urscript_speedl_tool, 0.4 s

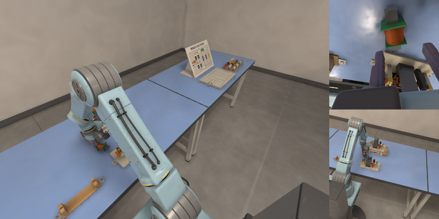R -352 613 456, 5 100 -1, 12 0 99, 55. Base. Camera 1458, 0 65 76, 100 0 0

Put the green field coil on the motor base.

speedl(in_tool([0.005, -0.002, 0.016, 0.00, -0.01, 0.03]), a=5)
rq_move(59)
set_base([0.000, 0.000, 0.000])
